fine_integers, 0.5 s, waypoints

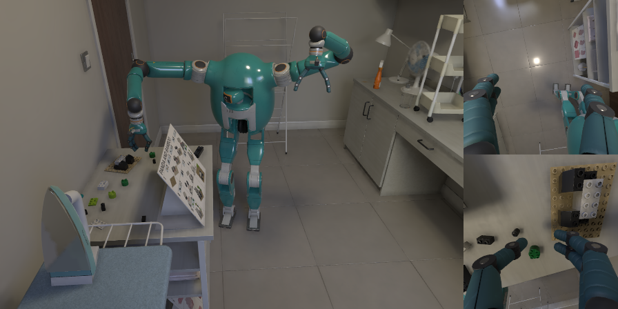R 483 -455 836, 0 -2 -100, -7 -100 2, 42, tips 0 -30 145, 12 29 147, -12 29 146. L 359 379 1152, 22 0 -98, 0 -100 0, 126, tips 0 75 145, 12 -74 147, -12 -74 147. Base. Camera 1831 260 1618, -86 -15 -49, -17 99 -1
48327,-45465,83613,31182,-1134,-28,4186,0,-2999,14486,1152,2879,14654,-1151,2917,14619,35899,37914,115169,-31207,-17,-3500,12610,0,7515,14544,1152,-7407,14654,-1151,-7407,14654,0,0,0

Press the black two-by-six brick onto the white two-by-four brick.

38872,-27527,81395,31405,-845,-14,4196,0,-3008,14482,1151,2889,14648,-1151,2928,14612,35893,37906,115196,-31207,-17,-3512,12610,0,7515,14544,1151,-7407,14654,-1152,-7407,14654,3,-3,0
